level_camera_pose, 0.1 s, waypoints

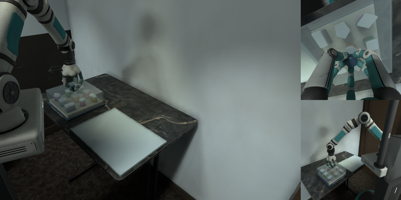R -427 583 1086, 0 100 1, 47 -1 88, 26, tips 0 -20 145, 20 -6 145, 13 18 146, -12 17 146, -19 -6 146. Base. Camera 1455, 2 51 86, 100 -4 0
R393646522500600501547499588026t500500500i500500500m500500500r500500500l500500500 B500500500

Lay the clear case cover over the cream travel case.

R393648522500600500546500589011t500521487i470511479m479475478r520475479l530510478
